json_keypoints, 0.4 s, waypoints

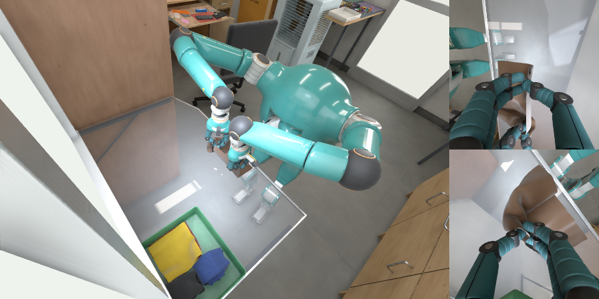R 391 -137 905, -1 0 -100, -68 73 0, 0, tips 0 -6 146, 12 6 147, -12 4 147. L 400 -5 910, -19 1 -98, 98 -8 -19, 0, tips 0 5 142, 12 -8 145, -12 -7 145. Base. Camera 814 227 1574, -50 -38 -78, -71 69 12
{"right": {"points": [392.4, -136.7, 1025.0, 398.1, -144.3, 905.0, 384.4, -129.7, 905.1], "thumb": [0.0, -5.6, 146.0], "index": [11.5, 5.6, 147.5], "middle": [-11.5, 4.4, 147.0]}, "left": {"points": [422.4, -6.0, 1027.7, 409.6, -5.6, 907.9, 390.0, -4.1, 911.7], "thumb": [0.0, 4.7, 141.6], "index": [11.5, -8.1, 145.1], "middle": [-11.5, -6.8, 144.7]}, "base": [0.0, 0.0, 0.000]}

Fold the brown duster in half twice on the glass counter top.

{"right": {"points": [433.9, -144.0, 1010.8, 437.2, -149.9, 890.6, 421.8, -137.2, 891.2], "thumb": [0.0, 18.8, 131.4], "index": [11.5, -15.2, 136.8], "middle": [-11.5, -15.2, 136.5]}, "left": {"points": [462.1, -11.4, 1011.8, 448.1, -9.9, 892.2, 428.6, -8.4, 896.2], "thumb": [0.0, -8.9, 134.4], "index": [11.5, 6.8, 137.9], "middle": [-11.5, 6.1, 138.5]}, "base": [0.0, 0.1, 0.000]}
